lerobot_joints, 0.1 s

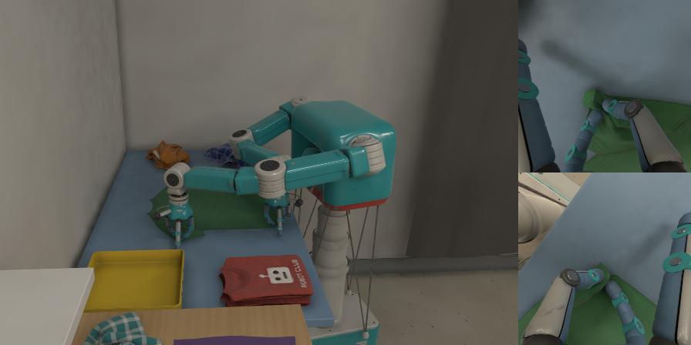R joints 80 -2 -72 91 72 -95 117, 281 120 13, 0 1 -100, 98 -20 0, 8, tips 0 -11 123, 94 0 110, 0 11 123, -94 0 110. L joints 83 19 -66 38 -101 86 22, 619 138 13, 0 1 -100, 98 -20 0, 4, tips 0 6 123, 96 0 108, 0 -11 123, -96 0 109. Torso joints 351. Base. Camera 774 1445 786, -28 -88 -38, -96 29 4
{"right_j1.pos": 80.4, "right_j2.pos": -1.9, "right_j3.pos": -72.4, "right_j4.pos": 91.3, "right_j5.pos": 71.9, "right_j6.pos": -94.7, "right_j7.pos": 117.2, "right_grip.pos": 6, "right_thumb_x.pos": 0.0, "right_thumb_y.pos": -10.6, "right_thumb_z.pos": 122.5, "right_index_x.pos": 94.3, "right_index_y.pos": 0.0, "right_index_z.pos": 110.3, "right_middle_x.pos": 0.0, "right_middle_y.pos": 10.8, "right_middle_z.pos": 122.8, "right_ring_x.pos": -94.3, "right_ring_y.pos": 0.0, "right_ring_z.pos": 110.3, "left_j1.pos": 82.9, "left_j2.pos": 19.5, "left_j3.pos": -66.4, "left_j4.pos": 38.0, "left_j5.pos": -100.8, "left_j6.pos": 86.1, "left_j7.pos": 22.2, "left_grip.pos": 3, "left_thumb_x.pos": 0.0, "left_thumb_y.pos": 6.3, "left_thumb_z.pos": 122.9, "left_index_x.pos": 96.1, "left_index_y.pos": 0.0, "left_index_z.pos": 108.4, "left_middle_x.pos": 0.0, "left_middle_y.pos": -11.1, "left_middle_z.pos": 122.9, "left_ring_x.pos": -96.0, "left_ring_y.pos": 0.0, "left_ring_z.pos": 108.7, "t1.pos": 351.0, "forward.pos": 0.0, "left.pos": 0.0, "turn_left.pos": 0.0}

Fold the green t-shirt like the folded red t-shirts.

{"right_j1.pos": 80.4, "right_j2.pos": -1.8, "right_j3.pos": -72.5, "right_j4.pos": 90.7, "right_j5.pos": 71.9, "right_j6.pos": -94.5, "right_j7.pos": 116.6, "right_grip.pos": 1, "right_thumb_x.pos": 0.0, "right_thumb_y.pos": -7.8, "right_thumb_z.pos": 122.6, "right_index_x.pos": 95.9, "right_index_y.pos": 0.0, "right_index_z.pos": 108.9, "right_middle_x.pos": 0.0, "right_middle_y.pos": 7.5, "right_middle_z.pos": 122.9, "right_ring_x.pos": -95.9, "right_ring_y.pos": 0.0, "right_ring_z.pos": 108.9, "left_j1.pos": 82.8, "left_j2.pos": 19.2, "left_j3.pos": -66.5, "left_j4.pos": 37.3, "left_j5.pos": -100.8, "left_j6.pos": 86.0, "left_j7.pos": 21.8, "left_grip.pos": 0, "left_thumb_x.pos": 0.0, "left_thumb_y.pos": 1.9, "left_thumb_z.pos": 122.9, "left_index_x.pos": 95.7, "left_index_y.pos": 0.0, "left_index_z.pos": 108.6, "left_middle_x.pos": 0.0, "left_middle_y.pos": -6.6, "left_middle_z.pos": 122.9, "left_ring_x.pos": -95.7, "left_ring_y.pos": 0.0, "left_ring_z.pos": 108.7, "t1.pos": 350.7, "forward.pos": 0.0, "left.pos": 0.0, "turn_left.pos": 0.0}
